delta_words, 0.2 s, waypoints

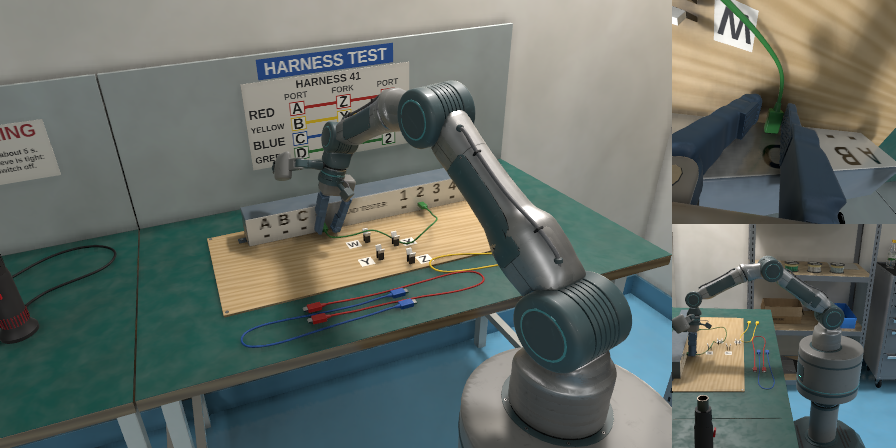R -81 647 1193, -27 96 -5, -91 -27 -31, 29. Base. Camera 679, -3 47 88, 100 7 0

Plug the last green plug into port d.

R right 0 close 16 B500500500
